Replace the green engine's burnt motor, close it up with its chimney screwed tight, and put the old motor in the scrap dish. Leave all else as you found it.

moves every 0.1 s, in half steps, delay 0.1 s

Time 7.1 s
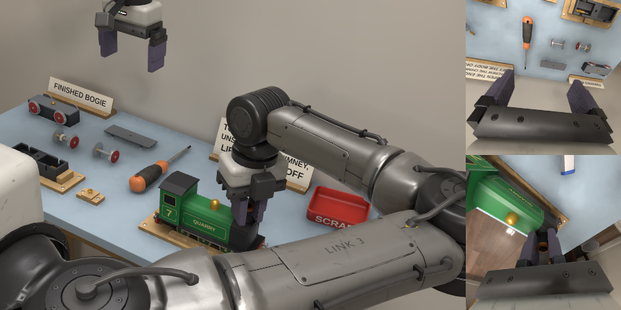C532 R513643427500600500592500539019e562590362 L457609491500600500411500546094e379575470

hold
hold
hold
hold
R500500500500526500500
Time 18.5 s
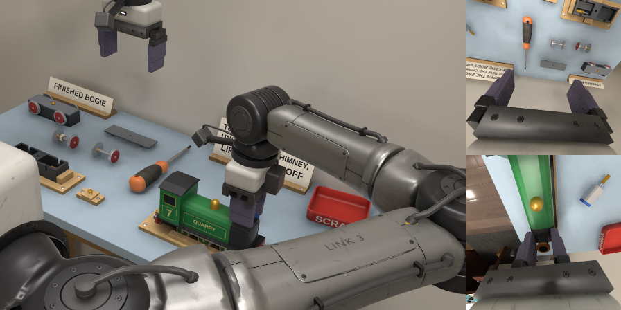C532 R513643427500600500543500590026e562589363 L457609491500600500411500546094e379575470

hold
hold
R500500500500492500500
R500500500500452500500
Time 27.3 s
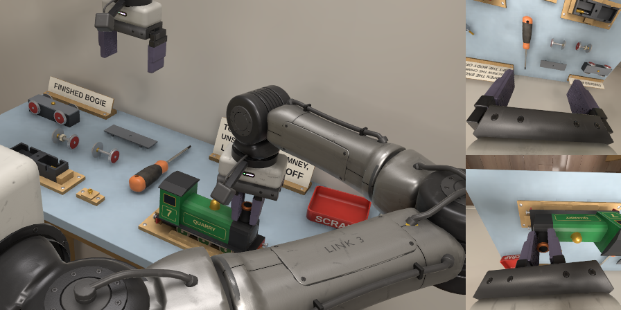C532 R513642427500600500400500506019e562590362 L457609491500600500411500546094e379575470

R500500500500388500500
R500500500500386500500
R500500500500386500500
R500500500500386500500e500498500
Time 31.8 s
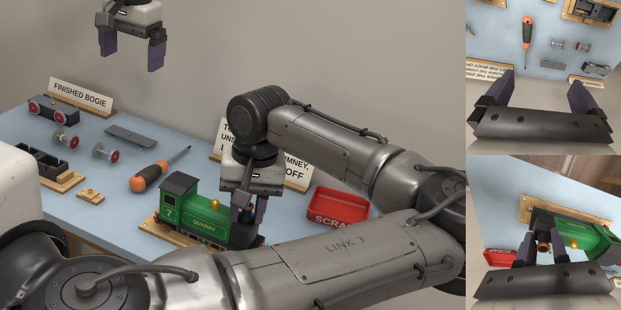C532 R513642427500600500402500522028e562590362 L457608491500600500411500546094e379574470

R500502500500614500500e498494502
R500500500500612500500
R500498500500614500500
R500498500500614500500
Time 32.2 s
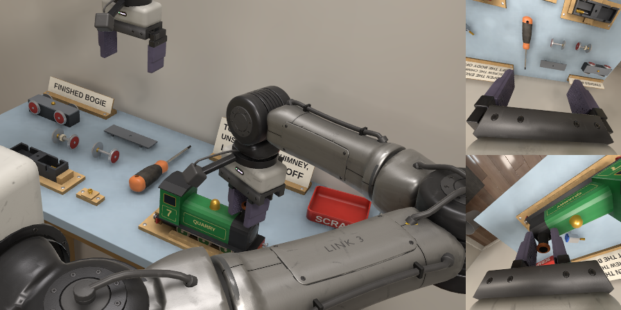C532 R513642427500600500452500588028e562589362 L457609491500600500411500546094e379575470

R500500500500614500500e500494500
R500500500500614500500
R500500500500604500500
R498502500500566500500
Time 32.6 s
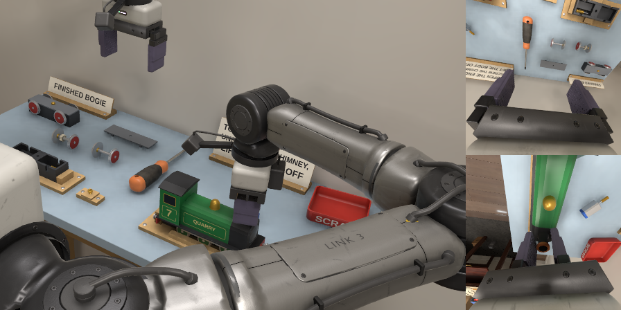C532 R513642427500600500533500594028e562589363 L457609491500600500411500546094e379575470

R500500500500524500500
hold
hold
R500500500500500500473
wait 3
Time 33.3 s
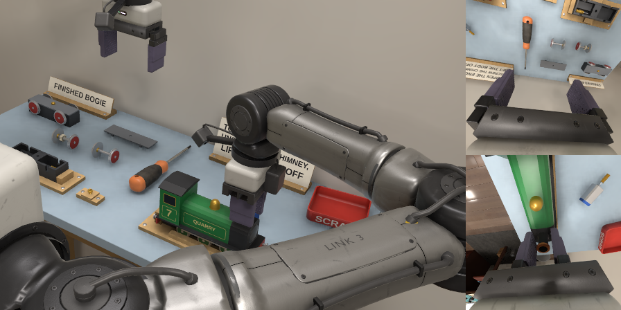C532 R513642427500600500543500590028e562589363 L457609491500600500411500546094e379575470

hold
hold
hold
hold
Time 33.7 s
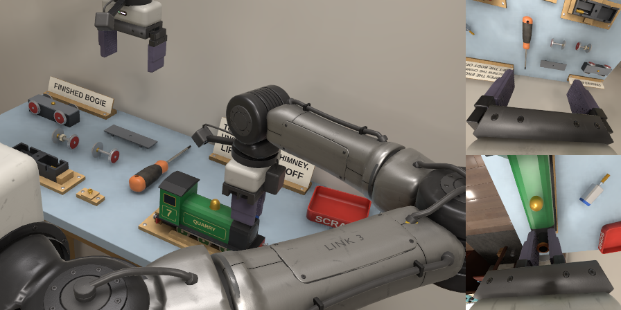C532 R513642427500600500543500590019e562589363 L457609491500600500411500546094e379575470

R500500500500492500500
R500500500500452500500
R500500500500410502500e500500500
R500500500500390500500
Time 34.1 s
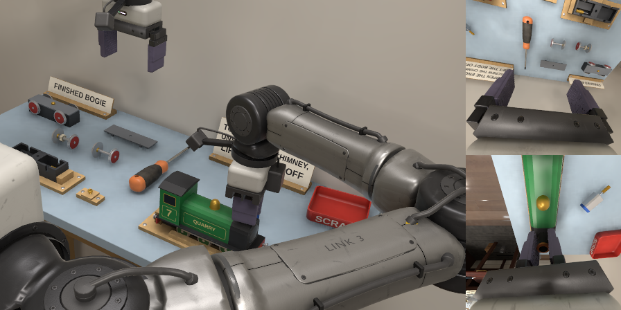C532 R513642427500600500510500600019e562589362 L457609491500600500411500546094e379575470

R500500500500386500500
R500500500500386500500e498498502
R500500500500386500500
R500500500500388500500
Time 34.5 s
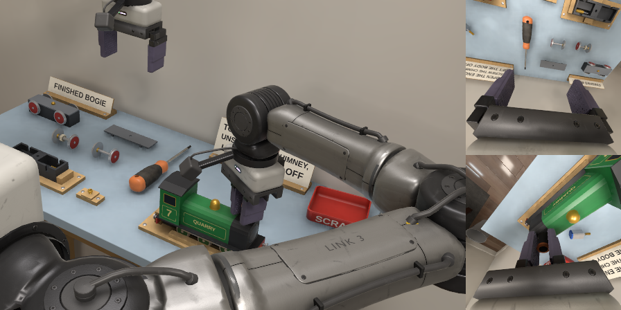C532 R513642427500600500431500572019e562589362 L457609491500600500411500546094e379575470

R500500500500388500500
R500500500500386500500e500498500
R500500500500386500500
R500500500500386500500
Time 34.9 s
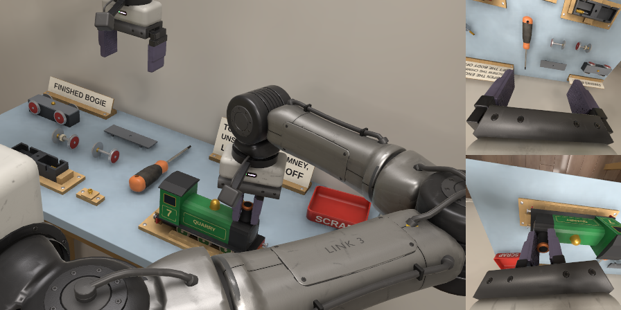C532 R513642427500600500400500496019e562590362 L457609491500600500411500546094e379575470

R500500500500388500500e500500500
R500500500500386500500
R500500500500386500500
R500500500500386500500e500500500
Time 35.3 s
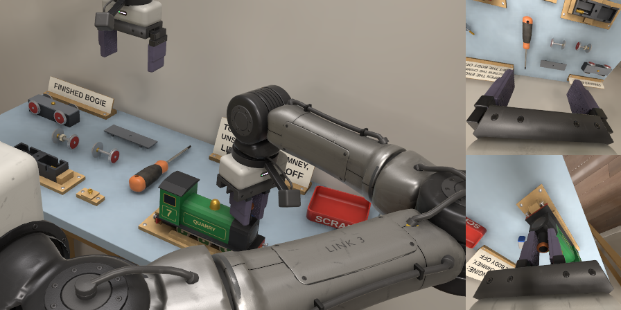C532 R513642427500600500437500422019e562590362 L457609491500600500411500546094e379575470

R500500500500386500500
R500500500500386500500
R500500500500388500500e500498500
R500500500500386500500
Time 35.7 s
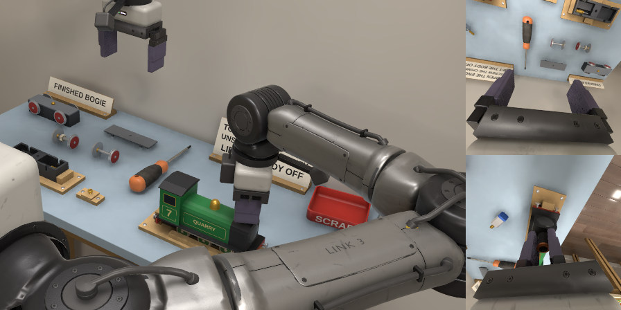C532 R513642427500600500518500402019e562590362 L457609491500600500411500546094e379575470

R500500500500386500500
R500500500500386500500
R500500500500388500500e500498500
R500500500500388500500
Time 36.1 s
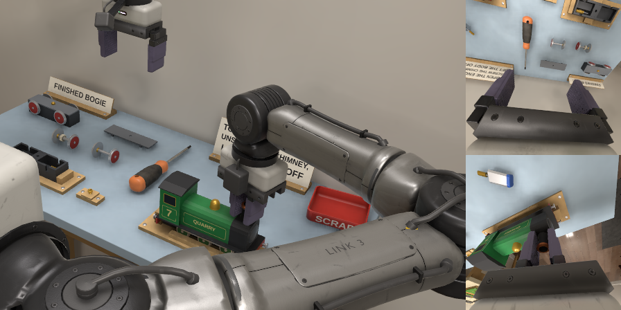C532 R513642427500600500586500449019e562591362 L457609491500600500411500546094e379575470

R500500500500386500500
R500500500500386500500e500502500
R500498500500394500500
R500494500500434500500
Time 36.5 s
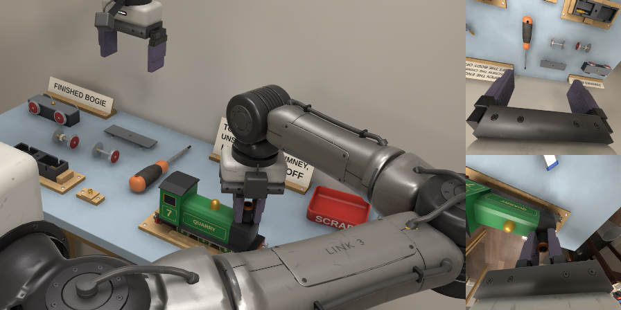C532 R513642427500600500596500529019e562591362 L457609491500600500411500546094e379575470

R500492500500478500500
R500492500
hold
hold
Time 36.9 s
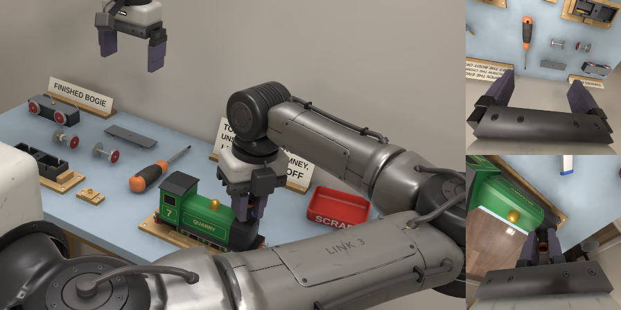C532 R513641427500600500592500538019e562591362 L457609491500600500411500546094e379575470

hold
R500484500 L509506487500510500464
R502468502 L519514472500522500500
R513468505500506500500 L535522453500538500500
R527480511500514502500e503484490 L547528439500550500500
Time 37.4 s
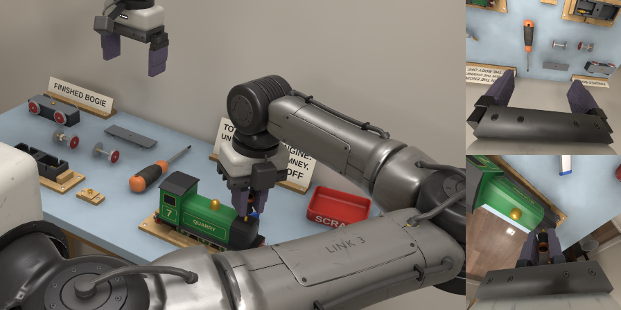C532 R513636428500600500593500538020e562588362 L460611487500600500417500556092e382576470

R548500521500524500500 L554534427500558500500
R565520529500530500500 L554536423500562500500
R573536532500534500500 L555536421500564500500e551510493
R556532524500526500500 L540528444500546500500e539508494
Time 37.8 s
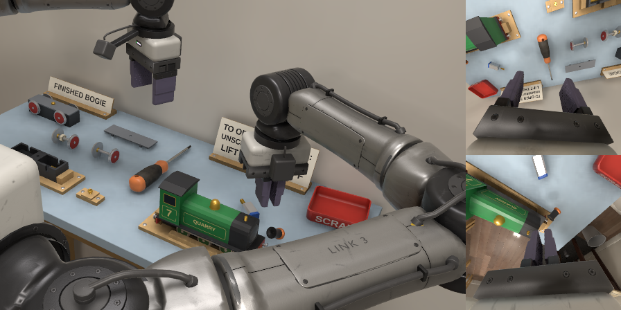C532 R525638433500600500598500520000e563589360 L471618471500600500449500586058e391580469

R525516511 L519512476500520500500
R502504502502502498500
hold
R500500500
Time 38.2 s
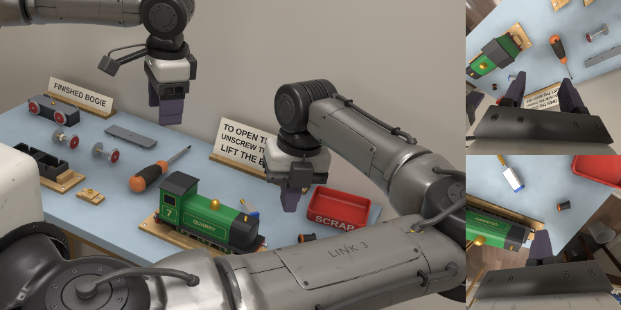C532 R530641435500600500599500512000e563590360 L475621466499600500463499593058e394581469

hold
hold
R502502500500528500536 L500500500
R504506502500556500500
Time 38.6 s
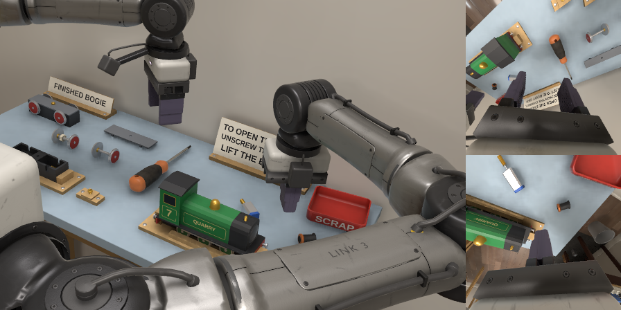C532 R530641435500600500600500509000e563590360 L475621466500600500463500593058e394581469

R504508502500576500500
R504508502500586500500e500500500
R506508503500590500500e500500500
R506506503500590500500e500500500
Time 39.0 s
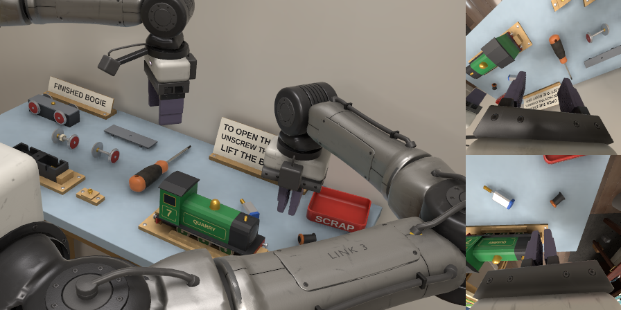C532 R531643435500600500588500452017e563591360 L475621466500600500463500593058e394581469

R506508503500590500500
R506508505500590500500
R506510505500590500500
R504508502500590500500e500500500
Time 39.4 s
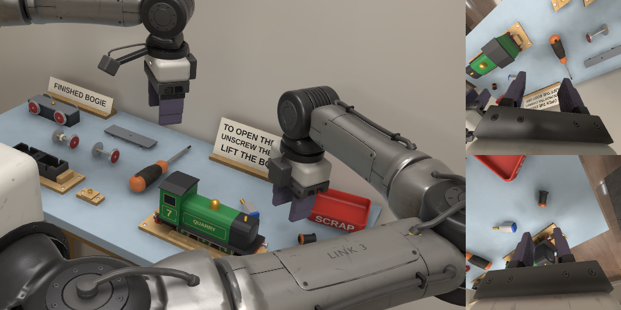C532 R532644436500600500538500408036e563592361 L475621466500600500463500593058e394581469

R504508502500592500500e500498500
R506508503500592500500e500502500
R506510503500590500500e500504500
R506508503500590500500e500502500
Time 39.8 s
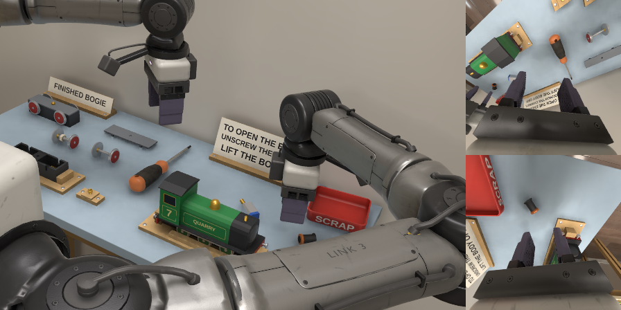C532 R533646437500600500471500404036e563593361 L475621466500600500463500593058e394581469

R506508505500590500500e500504500
R506510503500590500500e500504500
R504508502500590500500e500502500
R504508502500592500500e500502500
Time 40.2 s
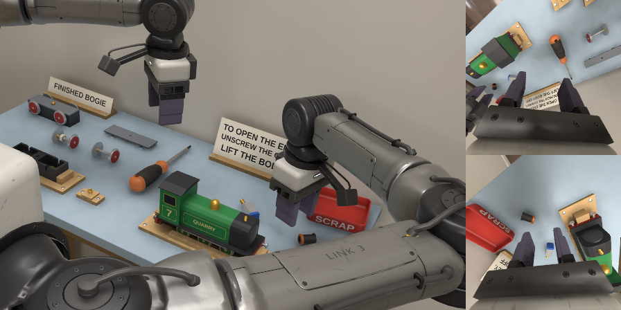C532 R534648437500600500417500444036e563593361 L475621466500600500463500593058e394581469

R506508503500592500500e500502500
R506508503500590502500e500504502
R506508505500590502500e500504502
R504508504500590500500e500504502
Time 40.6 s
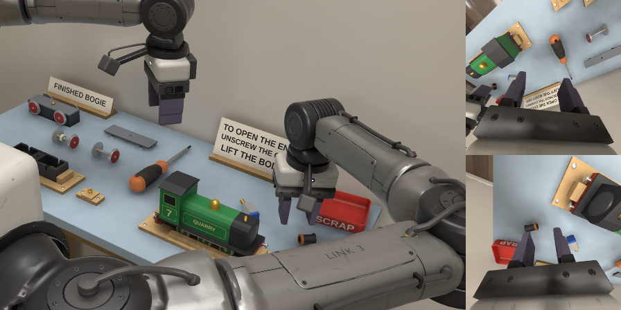C532 R535650438499600500400499509036e563594362 L475621466500600500463500593058e394581469

R504508502500590500500e500504502
R504510502500590500500e500502500
R506508503500590500500
R506508505500588500500
